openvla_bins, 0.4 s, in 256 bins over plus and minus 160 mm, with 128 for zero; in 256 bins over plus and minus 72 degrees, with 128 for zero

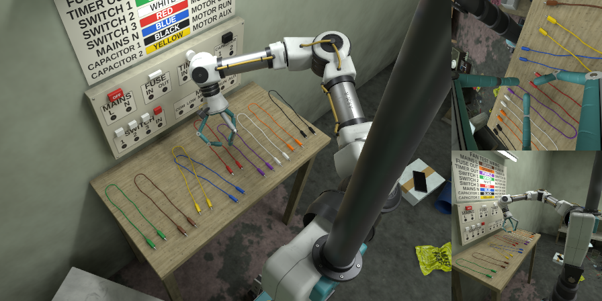R 11 -4 1150, 27 86 43, -48 -26 84, 32, tips 0 -22 167, 19 11 167, -19 11 167. Base. Camera 1036, 1 -60 -80

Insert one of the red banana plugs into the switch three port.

129 142 146 128 128 128 46 128 128 128 128 128 128 128 128 128 128 128 128
